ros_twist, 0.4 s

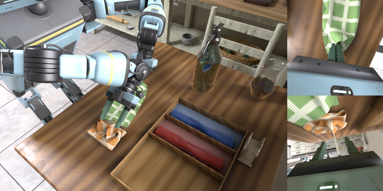R 520 -70 839, 1 -78 -62, 100 1 0, 60. L 450 191 803, 4 -37 -93, -99 -11 0, 2. Base. Camera 905 -378 1446, -43 56 -71, 80 60 0

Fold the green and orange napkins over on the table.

right_twist: {linear: {x: 0.000, y: -0.013, z: 0.060}, angular: {x: 0.46, y: 0.00, z: 0.00}}
right_gripper: {position: 0.060}
left_twist: {linear: {x: 0.000, y: 0.000, z: 0.000}, angular: {x: 0.00, y: 0.00, z: 0.00}}
left_gripper: {position: 0.005}
cmd_vel: {linear: {x: 0.000, y: 0.000}, angular: {z: 0.000}}
